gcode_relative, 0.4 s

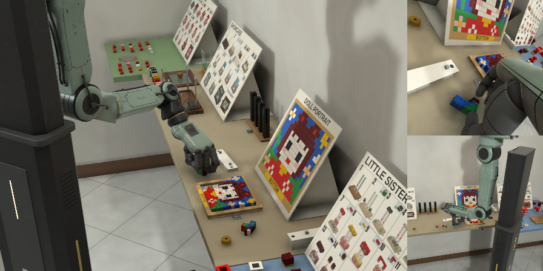R 397 -163 13, 0 -2 -100, -23 -97 2, 20, tips 23 29 129, 23 84 131, 8 52 90, -13 49 80. Base. Camera -1015 -1132 940, 75 51 -43, 54 -84 -5

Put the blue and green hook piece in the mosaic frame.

G91 G1 X0.0 Y0.0 Z0.0 A0.0 B0.0 C0.0 S11.6
M100 (thumb) 0.0 5.8 0.0
M100 (index) -0.2 -6.0 0.1
